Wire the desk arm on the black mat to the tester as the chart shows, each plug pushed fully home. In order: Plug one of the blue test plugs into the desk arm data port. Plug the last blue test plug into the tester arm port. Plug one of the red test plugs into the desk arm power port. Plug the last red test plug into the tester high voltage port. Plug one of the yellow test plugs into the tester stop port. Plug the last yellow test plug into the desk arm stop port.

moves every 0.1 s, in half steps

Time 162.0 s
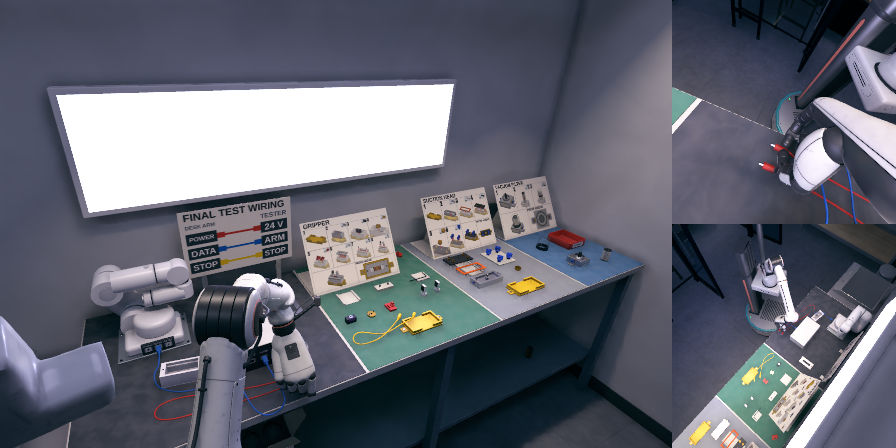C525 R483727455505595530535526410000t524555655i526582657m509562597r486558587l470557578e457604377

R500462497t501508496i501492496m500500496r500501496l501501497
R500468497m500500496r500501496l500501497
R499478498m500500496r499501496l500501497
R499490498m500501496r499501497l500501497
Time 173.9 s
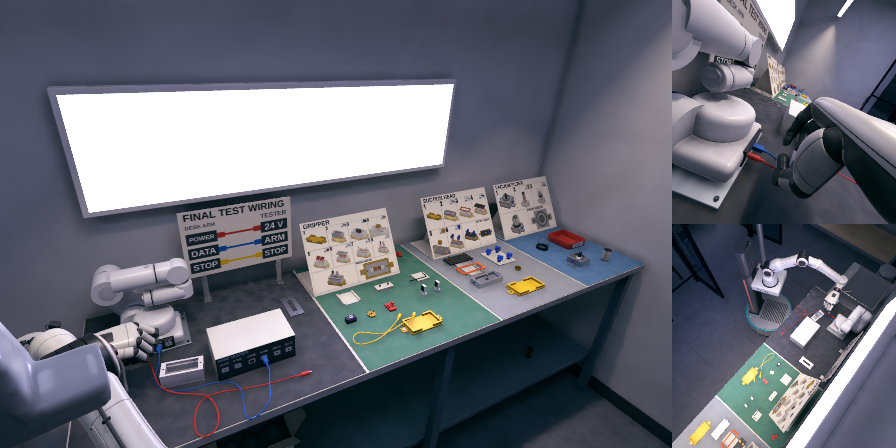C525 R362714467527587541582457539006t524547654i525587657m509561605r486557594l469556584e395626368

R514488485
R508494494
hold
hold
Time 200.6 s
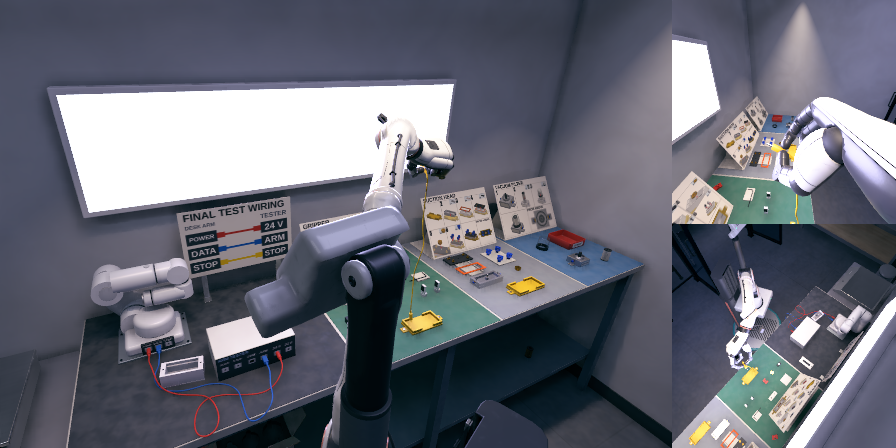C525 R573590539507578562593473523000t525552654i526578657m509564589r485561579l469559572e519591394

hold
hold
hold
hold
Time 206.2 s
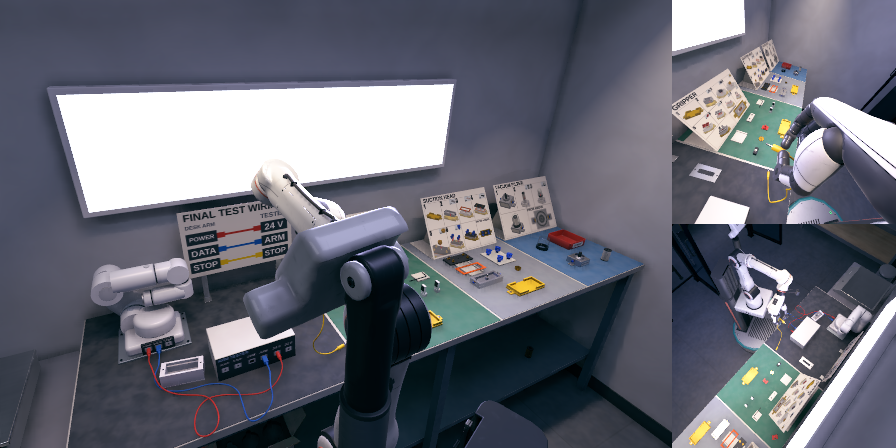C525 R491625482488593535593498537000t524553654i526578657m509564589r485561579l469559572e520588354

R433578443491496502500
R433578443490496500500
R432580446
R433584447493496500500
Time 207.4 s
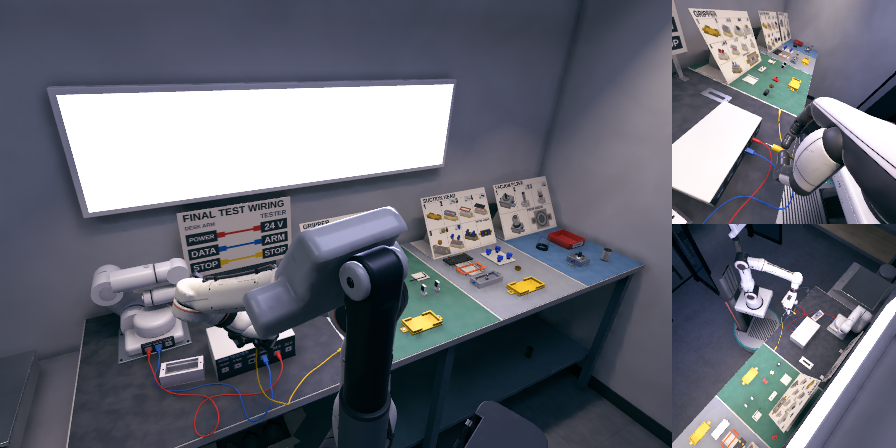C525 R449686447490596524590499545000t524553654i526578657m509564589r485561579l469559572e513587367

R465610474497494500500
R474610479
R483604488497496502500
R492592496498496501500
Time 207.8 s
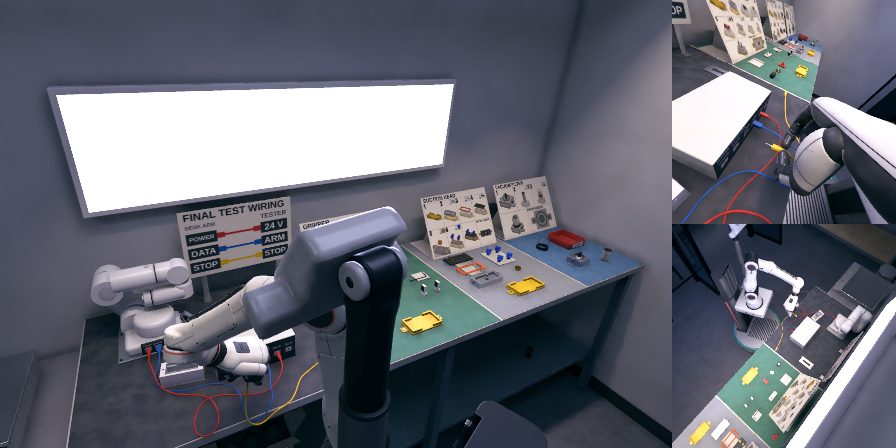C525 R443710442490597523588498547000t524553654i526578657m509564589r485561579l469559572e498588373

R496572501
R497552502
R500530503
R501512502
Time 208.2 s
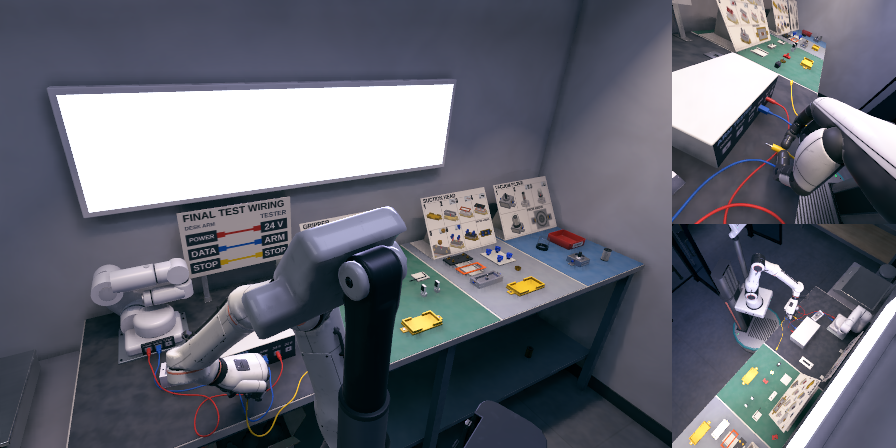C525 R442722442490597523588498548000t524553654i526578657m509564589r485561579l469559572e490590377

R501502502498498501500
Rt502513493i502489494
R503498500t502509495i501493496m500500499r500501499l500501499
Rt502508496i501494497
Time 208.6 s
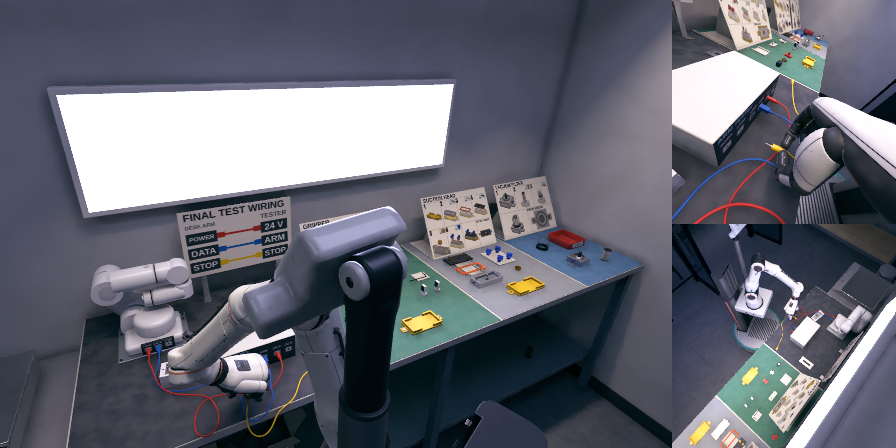C525 R442723442489597522588498548000t524553654i526578657m509564588r485561579l469560572e490590377

hold
Rm500500501l501499501
hold
R504500502
hold
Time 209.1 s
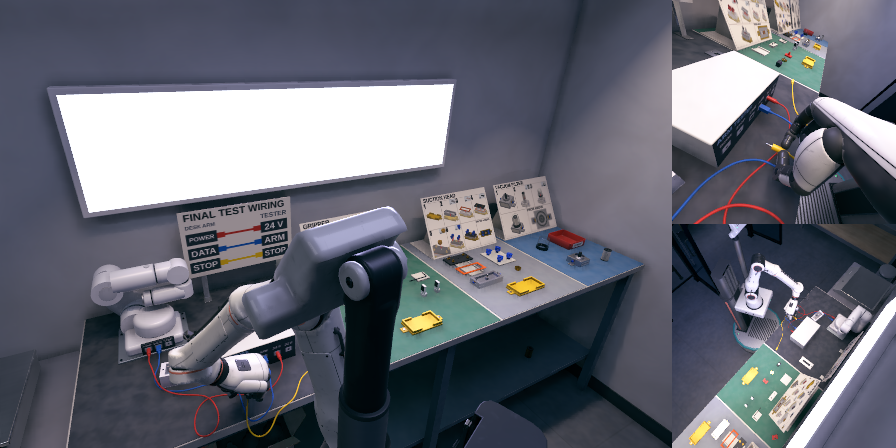C525 R443723443489597522588498548000t525553654i526578657m509564589r485562579l468559572e490590377

hold
hold
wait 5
R496498511501502502500
R487498522500506503500
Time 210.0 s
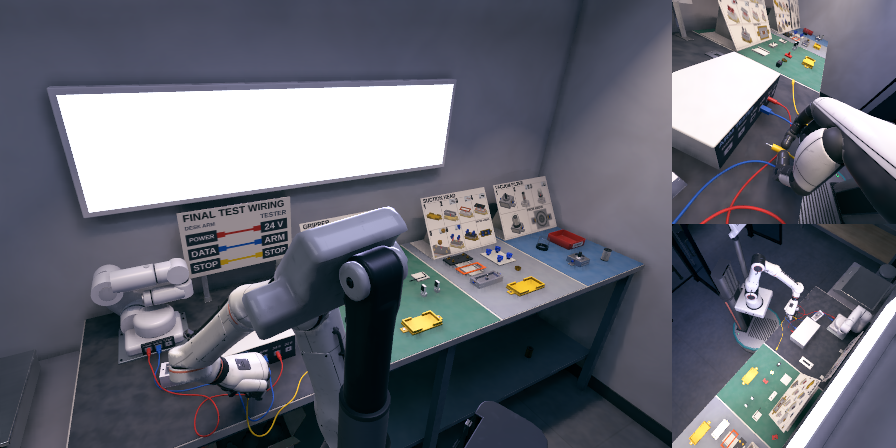C525 R442723444489597523588499548000t525553654i526578657m509564589r485562579l468559572e490590377

R481500532
R482500536498504501500
R487500532
R489498526501502502500
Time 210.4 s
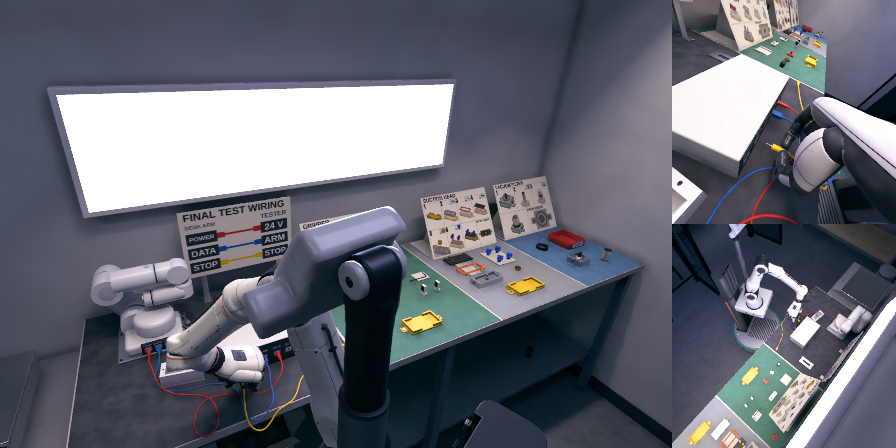C525 R438723451489597522589500545000t525553654i526578657m509564589r485562579l468559572e485592381

R490498520t502510494i502492495
R493498518t501508496i501494497
R495498514
R497498510
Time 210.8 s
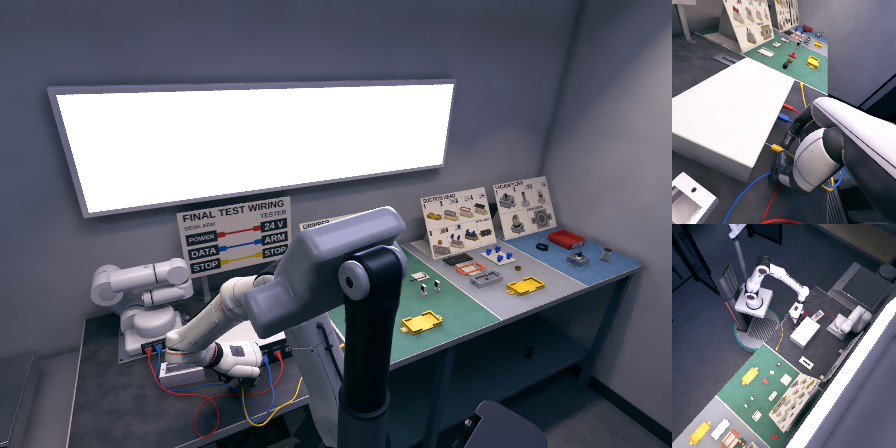C525 R436723455489597522590500544000t524553654i526578657m509564589r485562579l468559572e483593383

R498498507
R498498507
R499500506
Rt502509495
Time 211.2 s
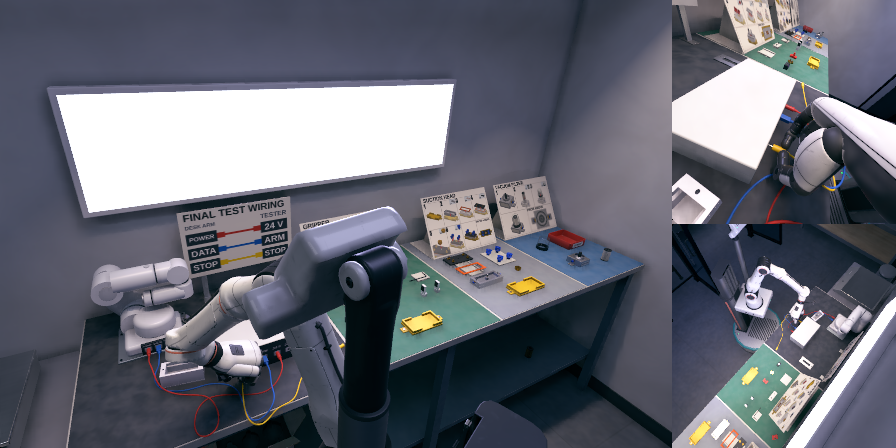C525 R436723456489597522590500544000t524553654i526578657m509564589r485562579l468559572e483594384

Rt503510495i502492496
Rt503512494i502490495
R500498503t503514492i502487493
R496498508t503516491i502486492
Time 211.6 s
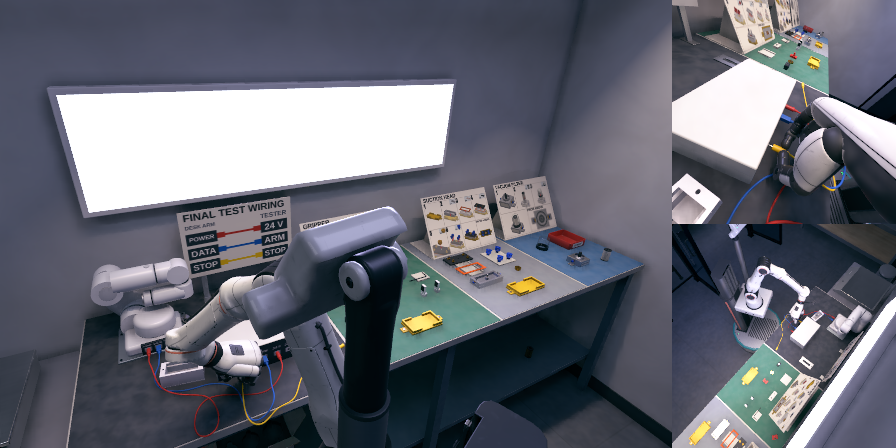C525 R435723456489597522590500544000t524553654i526578657m509564589r485562579l468559572e483594384

R494498512t503517491i503485492
R494498515
R492498516
R492498516
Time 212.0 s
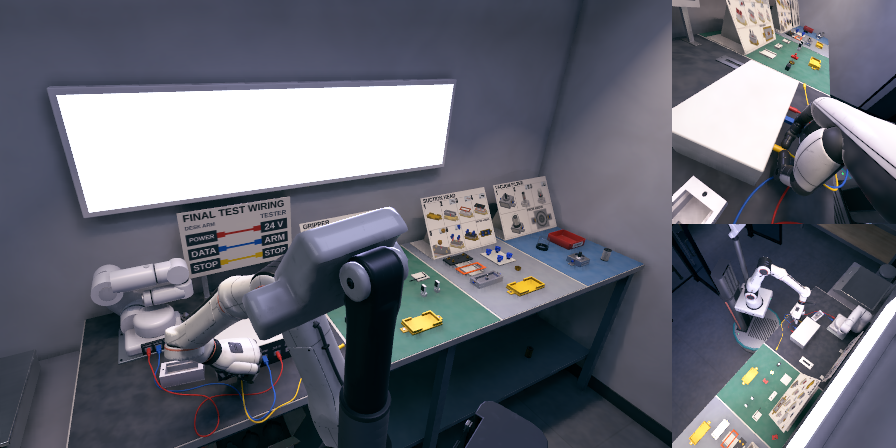C525 R434723458489597522590500544000t523554654i526578657m509564589r485562579l468559572e482594385

R492500513
hold
hold
R498498507
R500498503t504512494i502488494
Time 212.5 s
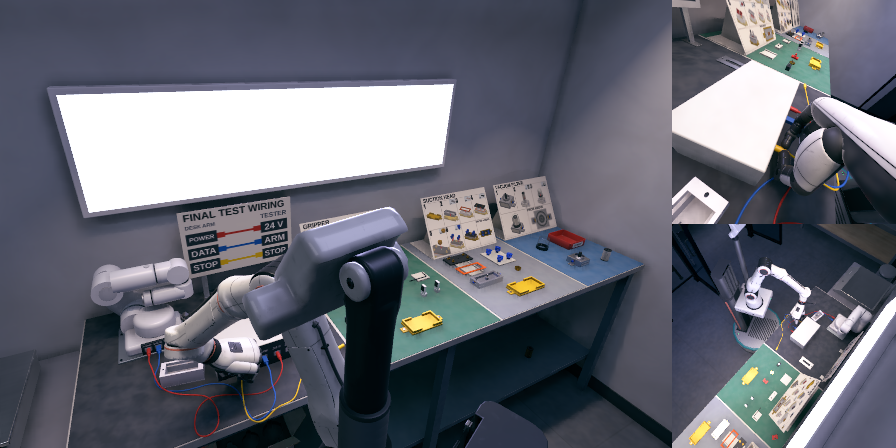C525 R434723458489597523590500544000t523554654i526578657m509564589r485562579l468559572e481594385

Rt501504498i501496498
R500498503t500499500i500501500
Rt500499500
Rt500498500i500502500
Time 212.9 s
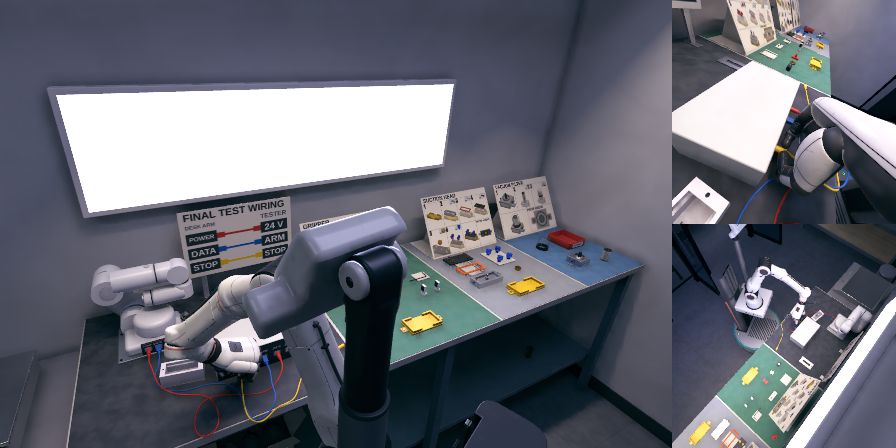C525 R434723459489597523590500544000t523552654i526580657m509564589r485562579l468559572e482594385

Rt500497500i500502500
Rt500494500i499507500m500499503r500499502l500499502
Rt501496500i499507499m500499508
Ri499504499m500499508r500497508l501497507
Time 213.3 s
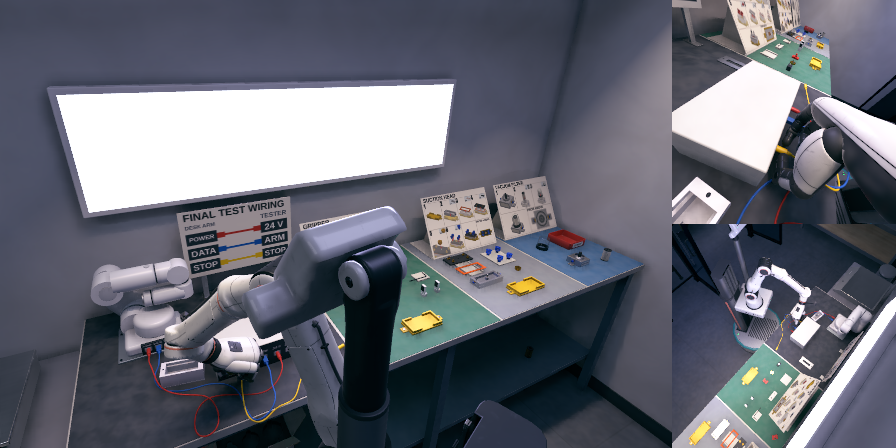C525 R434723459489597522590500544006t523547654i525587657m509563595r486560581l468558574e481594385

Rm499500509r500498505l501499504
R503498498m499499507r500498509l502498507
R505490494m500498505r500499507l501499506
R509480488m500500503r500499506
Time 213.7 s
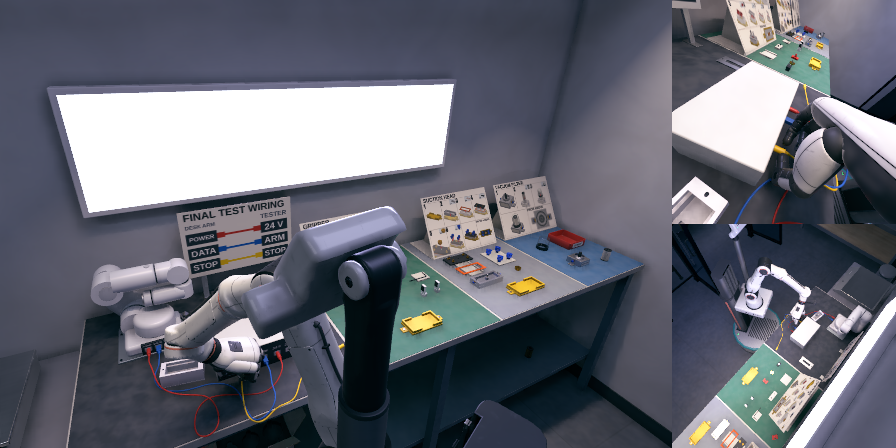C525 R434722458489597522590500544006t524547654i525587656m509561603r486558592l469555583e482594385

R513468478i500499500m500501503
R518458467l501500501
R522456459r500500501
R523460458m500500501
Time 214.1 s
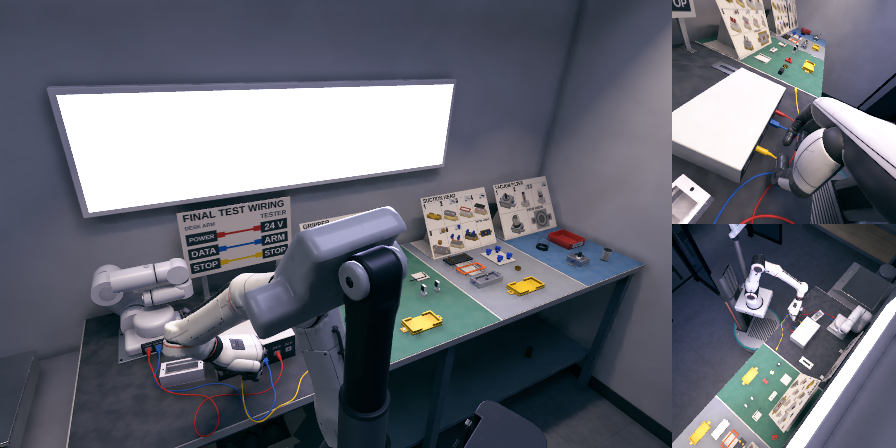C525 R438713450488597523590500544006t524547654i525587657m509562605r486557594l470555584e490590379

R520470463
R514480472
R509490486
R505496494
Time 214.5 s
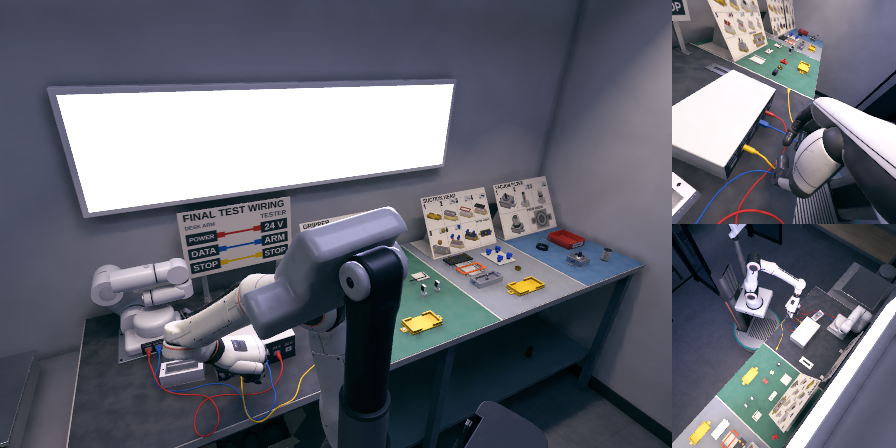C525 R441709445489597523590500544006t524547654i525587657m509562605r486557594l470555584e497588375

hold
hold
hold
R510478497497508500500t501499501i500501500
R523458498497520500500
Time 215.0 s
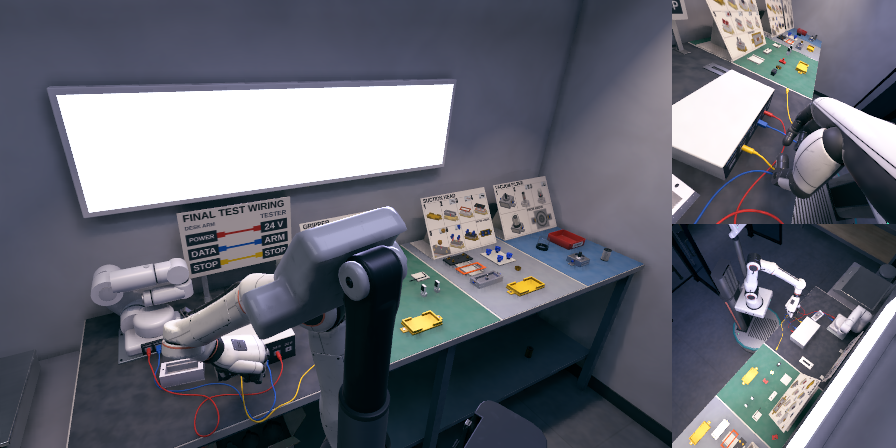C525 R441707445490597522591500542006t524547654i525587657m509562605r486557594l470555584e497588374

R550448513496536498500
R574450535493550498500
R589464556492556499500
R597482567493558498500
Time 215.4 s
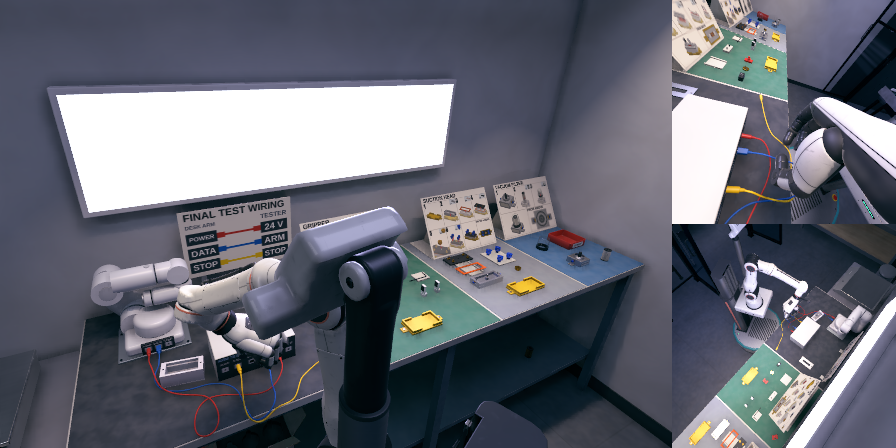C525 R456697451497598520599501510007t525546655i525588657m509562605r486557594l470555584e500588376

R598498571493558498500
R597510573493556498500
R598520574494554499500
R595530574494554499500
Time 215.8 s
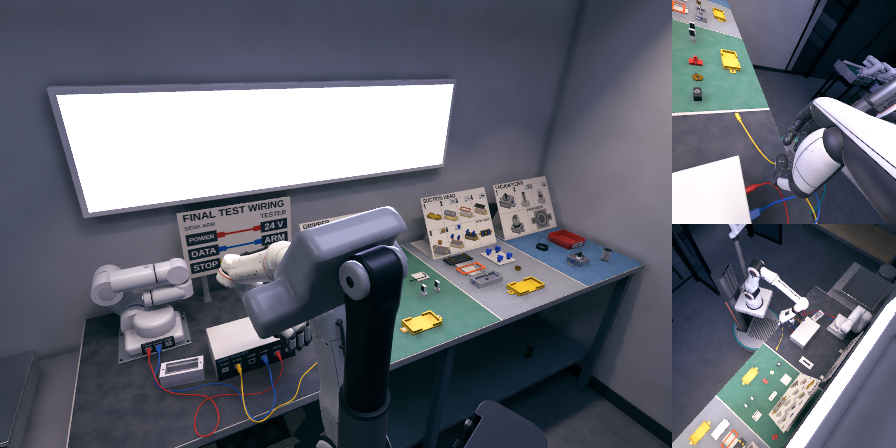C525 R477699467504599514595501468007t525546655i525588657m509562605r486557594l470555584e497591389

R594540572496554501500
R586550568497550500500
R573558558498544501500
R556560545498536501500
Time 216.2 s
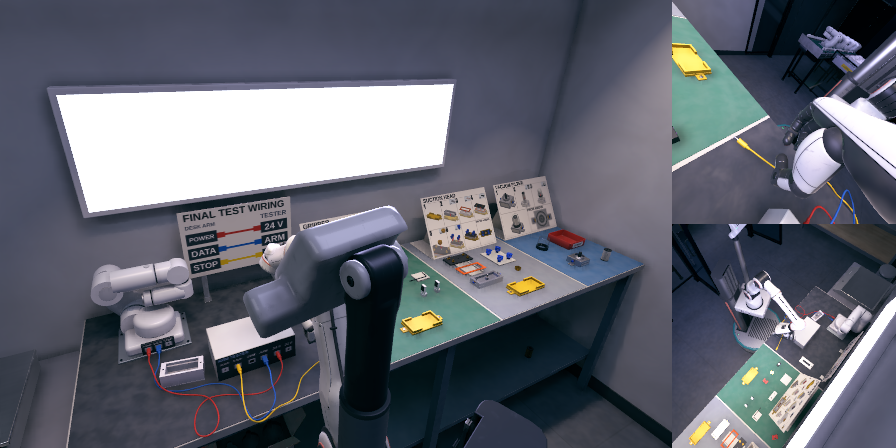C525 R495710482507600507576499435007t525546655i525588657m509562605r486557594l470555584e496599409

R539554528498526501500
R524544515501516502500
R509524506503508500500
R503508500503502500500
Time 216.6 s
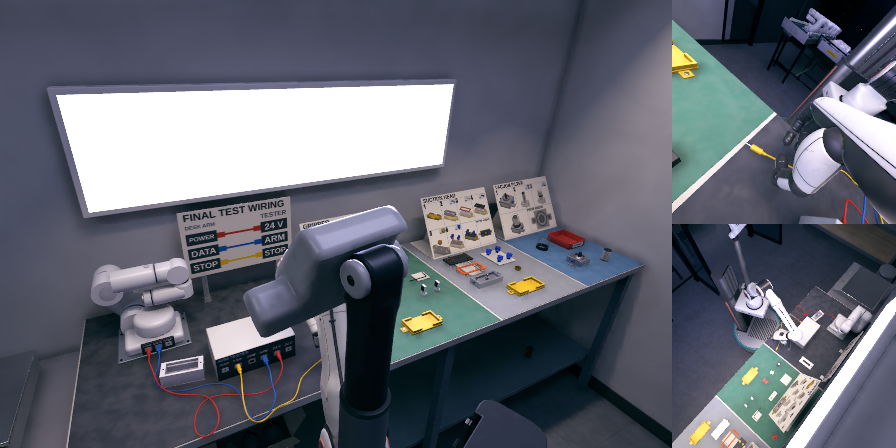C525 R501720486507600504565499424007t525546655i525588657m509562605r486557594l470555584e497605419

R502500499
hold
hold
hold
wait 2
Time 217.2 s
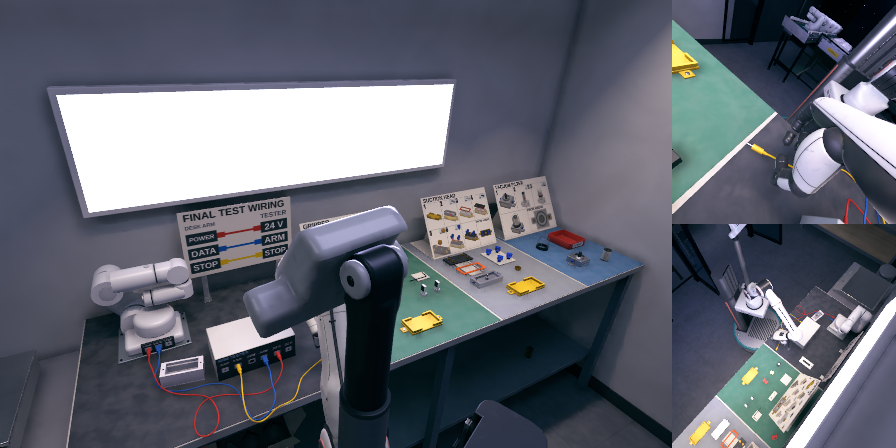C525 R501720486507600505565500424007t525546655i525588657m509562605r486557594l470555584e497605418

R499498496
hold
hold
hold
R512504509
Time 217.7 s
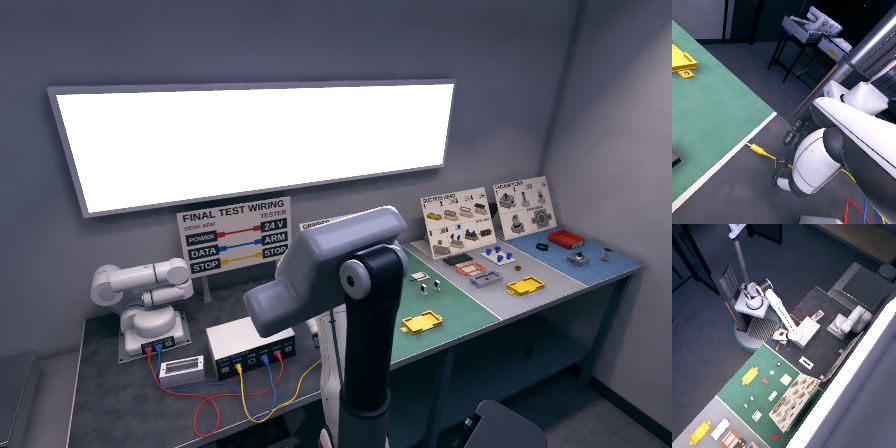C525 R501720486507600505565500424007t525546655i525588657m509562605r486557594l470555584e497605418

R524514519500502500500
R532530523
R530542523
R520544513
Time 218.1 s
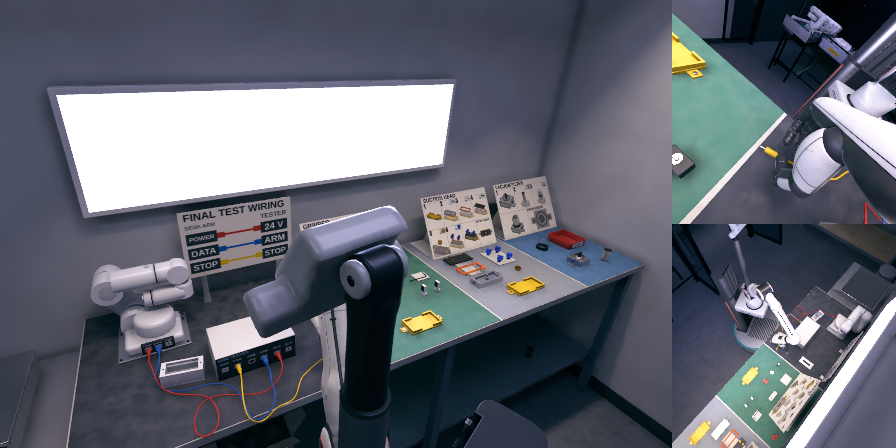C525 R507726491507600505564499423007t525546655i525588657m509562605r486557594l470555584e499609424

R506538505503500500500
R500524500
R500510497
R500502497
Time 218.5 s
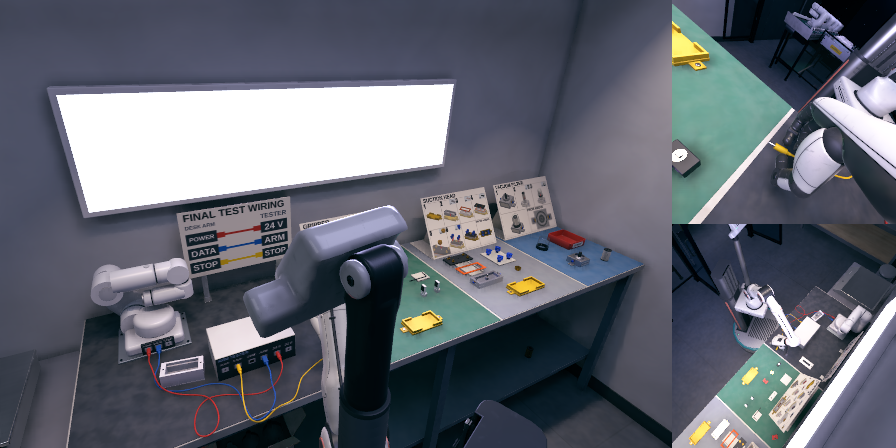C525 R508732492507600506564500423007t525546655i525588656m509562605r486557594l470555584e498611426

hold
Rt500499500
Rt499505500i500495500
hold
R500498497t500504500
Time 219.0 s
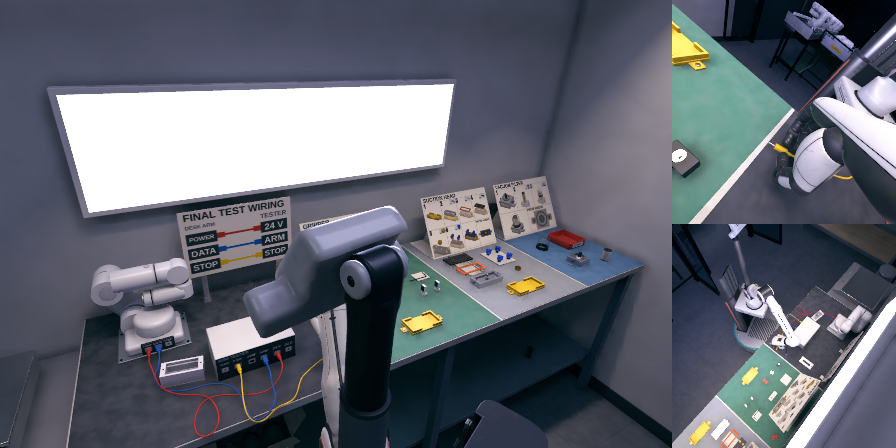C525 R508732492507600506564500423001t524550655i525584656m509562605r486557594l470555584e498611426

R500492497t500503500i500496500
R500482497i500495500
R500472497t500503500
R500466500t500503500i500495500
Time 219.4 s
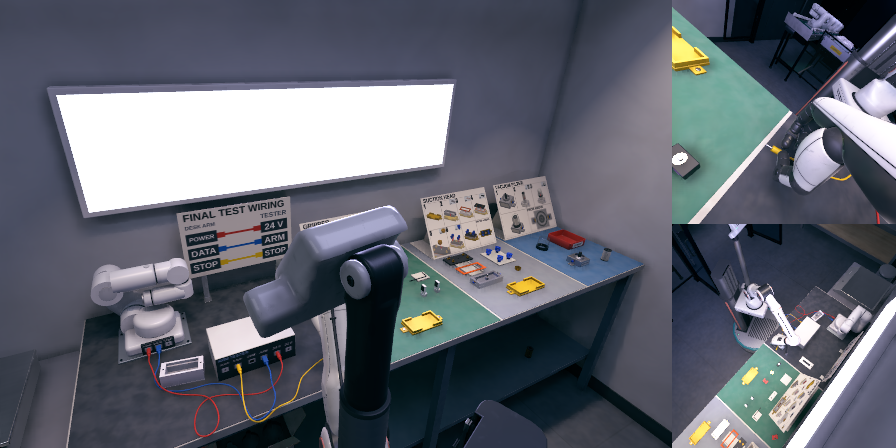C525 R508728491506600506564500423000t524553655i526580657m509562605r486557594l470555584e499610425

R500462500t500504500i500495500
R500468497t500504500i500495500
R500478497t500504500i500496500
R502488499t500499500i500499500
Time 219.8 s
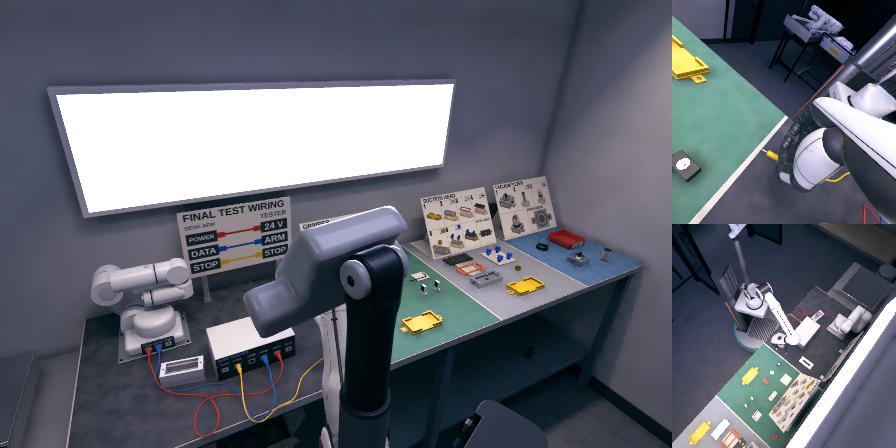C525 R508722492506600506564500423000t524557655i526576658m509562605r486557594l470555584e499607422

Rt501506497i501493496m500500498r500500498l500500499
Rt502513493i503487492m500500495r500500496l500500496
Rt503517491i504483490r500500496l501501496
Rm500500495r500500496l501501496
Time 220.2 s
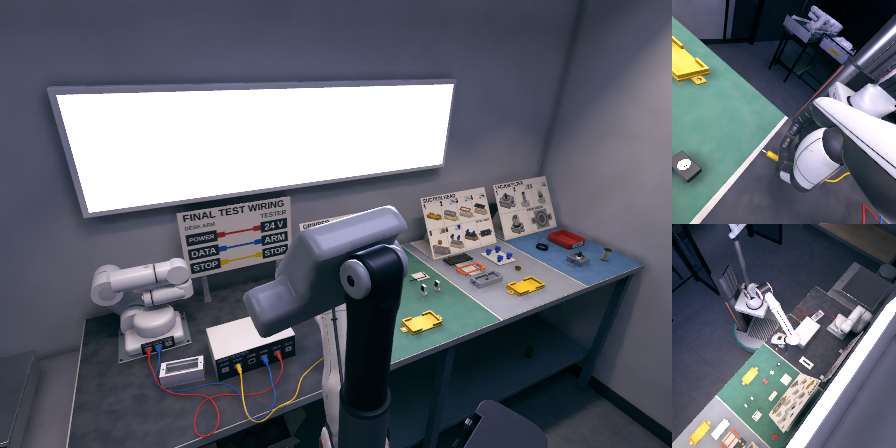C525 R508722492507600506564500423000t524558654i527574656m509562600r486557590l470556581e499607422

R496488495t502513493i502487492m500500498l501500499
R490466490t502503497i501498496m500500502r500500501l501500502
R476456478t501491500i499510500r500500503l500500502
R456466461t500487501i498514501m500500503r500500503l500500503
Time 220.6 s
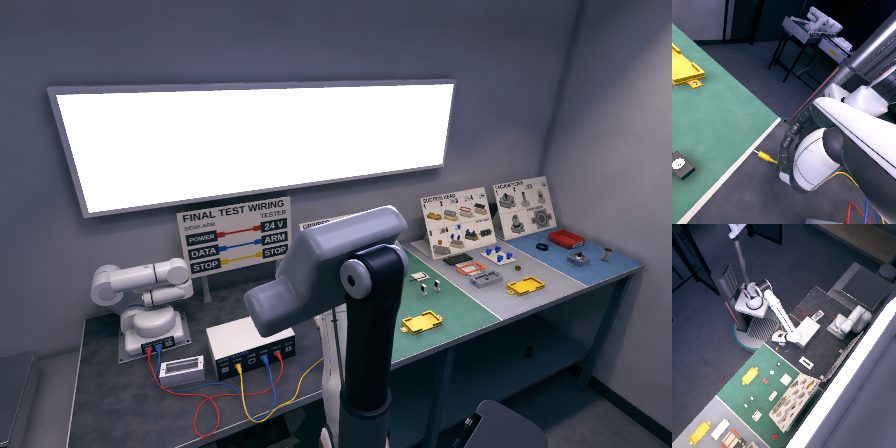C525 R504715489506600506564501424000t525554653i527579655m509562601r486557591l470556582e499605419

R457492460i498512502m500500503r500500503l500500503
R480524480m500500503r500500503
R500534497m500500503l500500502
R504524502
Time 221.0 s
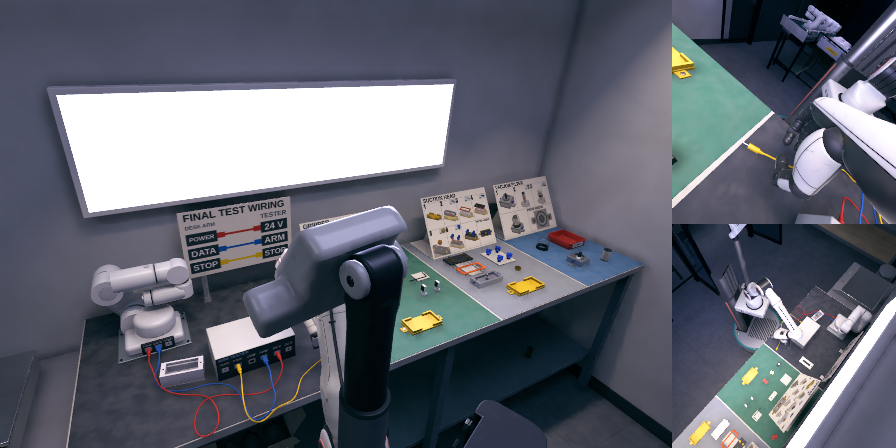C525 R500720485507600506564500423008t524545654i525588657m509561605r486557594l470556585e497604417

hold
hold
R502498499
hold
hold
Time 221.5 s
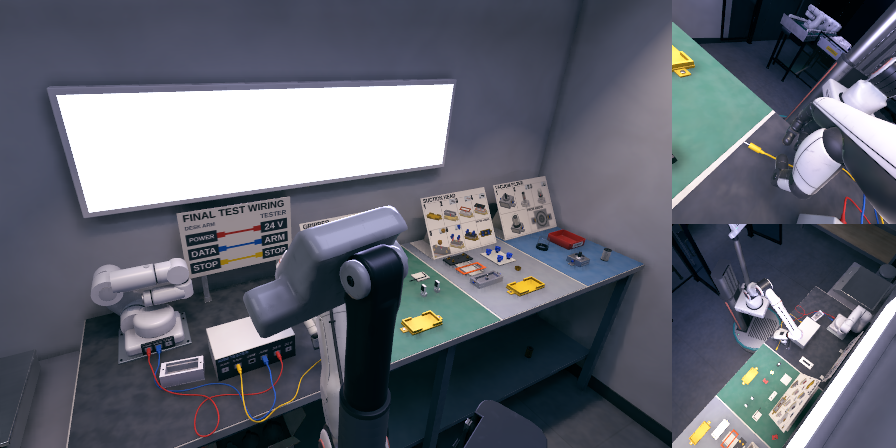C525 R500720485507600506564500423008t524545654i525588657m509561605r486557594l470556585e497604418

R509502506
R519508516
R530516523
R534524525
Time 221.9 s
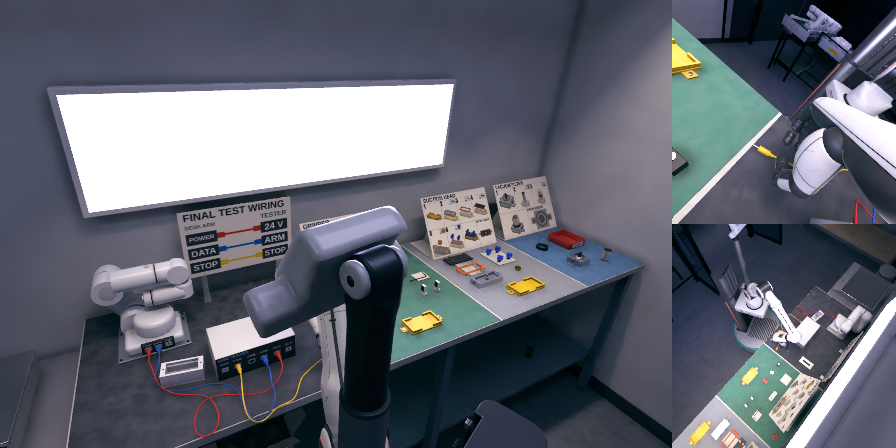C525 R505723489507600505564500423008t524545654i525588657m509561605r486557594l470556585e498606420

R527534522
R518540514
R508536507
R503526500502500499500
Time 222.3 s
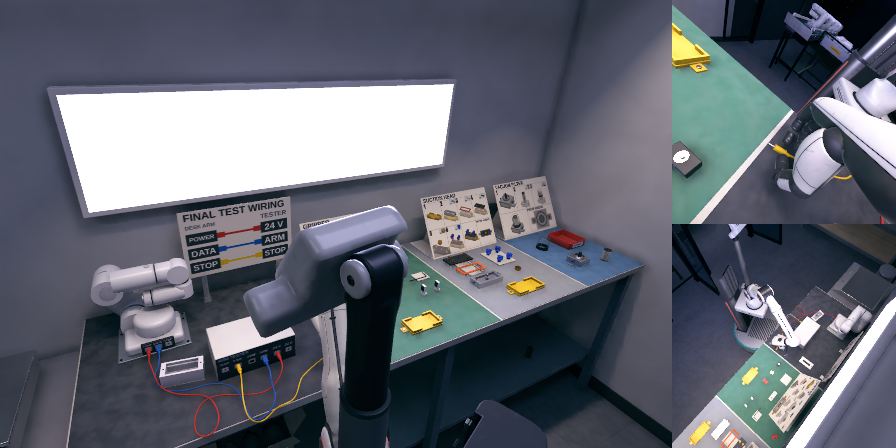C525 R508730492506600505564500423008t524545654i525588657m509561605r486557594l470556585e499611426

R502516499
R500508497
hold
Rt500503501i500498501
Rt500505501i500496501
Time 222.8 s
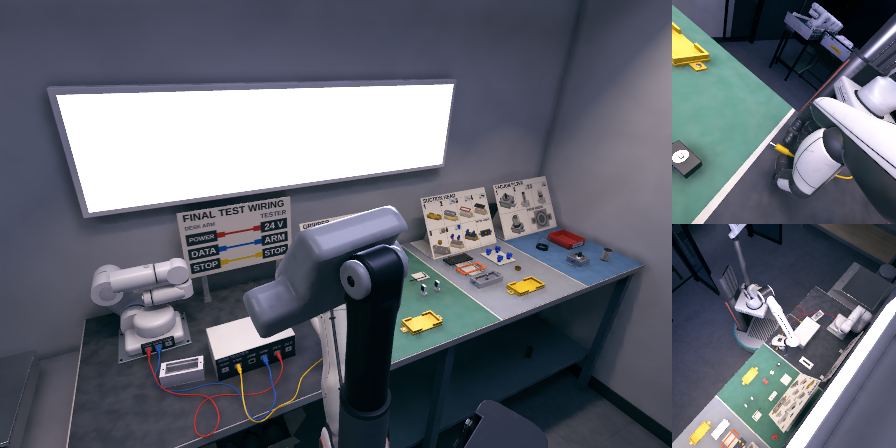C525 R508732492507600506564500423008t524546654i525588656m509561605r486557594l470556585e498611427

hold
R500500500t500504500i500495500
R500492500i500495500
R502480499t500502500i501495500
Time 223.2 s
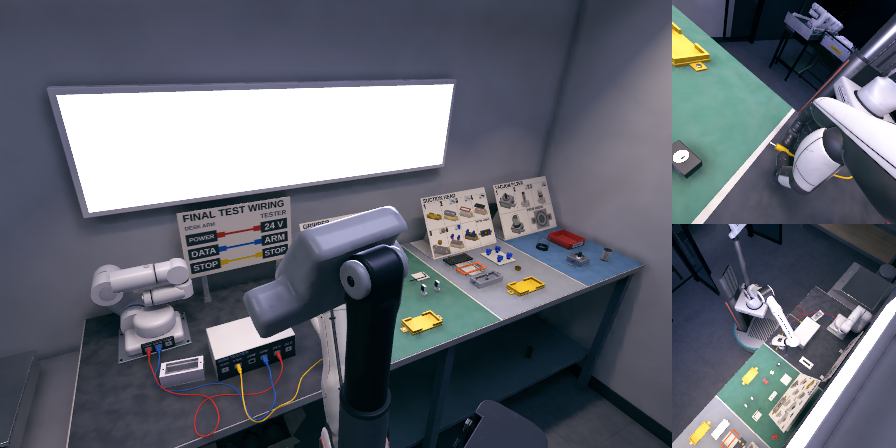C525 R508732492507600506564500423000t524551655i526583657m509561605r486557594l470556585e498611426

R500468497t500503500i501495500
R500464497t500503500i501495500
R499464498t500504500i500495500
R500472497t500504500i500496500
